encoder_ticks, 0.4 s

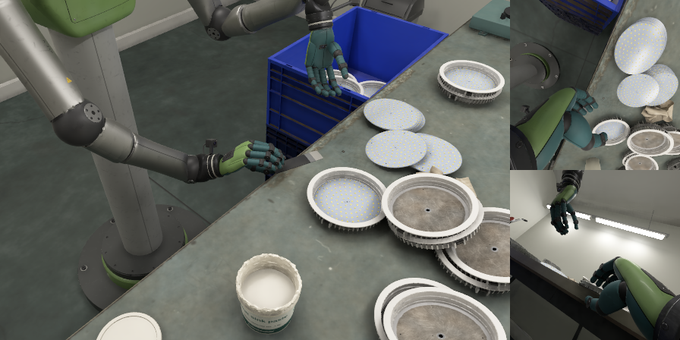R joints 40 5 -113 51 -79 -77 148, 536 79 5, 85 41 -33, 29 14 95, 28, tips 15 26 124, 21 68 125, 4 69 125, -12 69 122, -28 71 109. L joints 19 17 4 101 35 -95 150, 594 267 163, 75 -54 -38, 31 -22 92, 52, tips 15 -13 124, 21 -80 125, 4 -81 126, -13 -81 122, -28 -82 109. Camera 930 -591 718, -41 60 -69, 83 57 0
2500,2100,758,2632,1146,1166,3735,28,15,26,124,21,68,125,4,69,125,-12,69,122,-28,71,109,2266,2245,2089,3198,2449,966,3756,52,15,-13,124,21,-80,125,4,-81,126,-13,-81,122,-28,-82,109

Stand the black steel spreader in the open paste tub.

2501,2103,759,2636,1149,1168,3732,20,15,31,124,21,64,125,4,64,125,-12,64,122,-28,66,109,2266,2245,2089,3198,2449,966,3756,52,15,-14,124,21,-80,125,4,-81,126,-13,-81,122,-28,-83,109
